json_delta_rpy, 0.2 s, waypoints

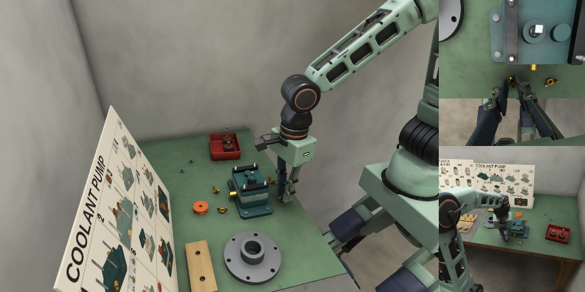R 404 -43 36, 0 0 -100, 25 -97 0, 18. Base. Camera 687 426 522, -19 -82 -54, -97 23 -2

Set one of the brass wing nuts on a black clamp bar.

{"arm": {"position": {"x": 0.0, "y": 0.0, "z": -5.0}}, "base": {"forward": 0.4, "left": 0.0, "turn_left": 0.0}}
